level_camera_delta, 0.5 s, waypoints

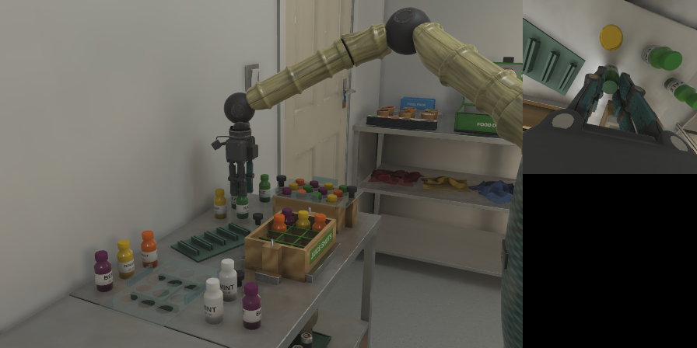R -63 481 1395, 0 100 -1, 47 1 88, 23. Base. Camera 1399, 0 30 95, 100 1 0

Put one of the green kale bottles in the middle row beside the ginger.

R532415448500500501496 B500500500
